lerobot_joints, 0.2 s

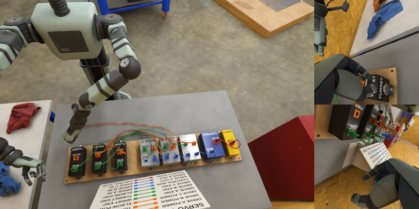R joints 103 5 -12 53 -55 2 -107, 716 -130 1018, 86 12 -49, -23 96 -16, 20, tips 12 16 104, 12 62 105, 5 36 62, -8 34 55. L joints 95 19 65 95 29 14 -67, 523 -35 945, 4 -5 -100, -67 74 -6, 0, tips 13 -30 102, 14 -49 103, 5 -36 61, -9 -34 54. Torso joints 814. Base. Camera 828 319 1778, -48 9 -87, 12 99 4
{"right_j1.pos": 103.3, "right_j2.pos": 4.7, "right_j3.pos": -12.2, "right_j4.pos": 52.6, "right_j5.pos": -54.9, "right_j6.pos": 1.7, "right_j7.pos": -106.6, "right_grip.pos": 25, "right_thumb_x.pos": 12.4, "right_thumb_y.pos": 16.3, "right_thumb_z.pos": 104.0, "right_index_x.pos": 12.4, "right_index_y.pos": 62.4, "right_index_z.pos": 105.4, "right_middle_x.pos": 5.2, "right_middle_y.pos": 36.2, "right_middle_z.pos": 62.0, "right_ring_x.pos": -8.2, "right_ring_y.pos": 33.9, "right_ring_z.pos": 55.4, "left_j1.pos": 95.2, "left_j2.pos": 19.2, "left_j3.pos": 65.2, "left_j4.pos": 94.6, "left_j5.pos": 29.5, "left_j6.pos": 14.4, "left_j7.pos": -66.8, "left_grip.pos": 0, "left_thumb_x.pos": 13.3, "left_thumb_y.pos": -29.8, "left_thumb_z.pos": 102.1, "left_index_x.pos": 14.0, "left_index_y.pos": -48.7, "left_index_z.pos": 102.7, "left_middle_x.pos": 5.0, "left_middle_y.pos": -36.4, "left_middle_z.pos": 61.1, "left_ring_x.pos": -8.8, "left_ring_y.pos": -33.8, "left_ring_z.pos": 54.1, "t1.pos": 813.6, "forward.pos": 0.0, "left.pos": 0.0, "turn_left.pos": 0.0}

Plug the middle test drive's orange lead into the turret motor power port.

{"right_j1.pos": 103.1, "right_j2.pos": 4.7, "right_j3.pos": -12.1, "right_j4.pos": 52.5, "right_j5.pos": -54.8, "right_j6.pos": 1.8, "right_j7.pos": -106.6, "right_grip.pos": 25, "right_thumb_x.pos": 12.4, "right_thumb_y.pos": 16.4, "right_thumb_z.pos": 104.0, "right_index_x.pos": 11.9, "right_index_y.pos": 62.4, "right_index_z.pos": 105.7, "right_middle_x.pos": 4.8, "right_middle_y.pos": 36.7, "right_middle_z.pos": 61.6, "right_ring_x.pos": -8.2, "right_ring_y.pos": 33.8, "right_ring_z.pos": 55.4, "left_j1.pos": 89.5, "left_j2.pos": 25.0, "left_j3.pos": 69.3, "left_j4.pos": 101.7, "left_j5.pos": 29.4, "left_j6.pos": 20.3, "left_j7.pos": -55.5, "left_grip.pos": 19, "left_thumb_x.pos": 13.0, "left_thumb_y.pos": -19.3, "left_thumb_z.pos": 104.9, "left_index_x.pos": 13.1, "left_index_y.pos": -59.0, "left_index_z.pos": 105.8, "left_middle_x.pos": 5.0, "left_middle_y.pos": -36.9, "left_middle_z.pos": 62.6, "left_ring_x.pos": -8.8, "left_ring_y.pos": -33.8, "left_ring_z.pos": 55.9, "t1.pos": 814.7, "forward.pos": 0.0, "left.pos": 0.2, "turn_left.pos": 0.0}
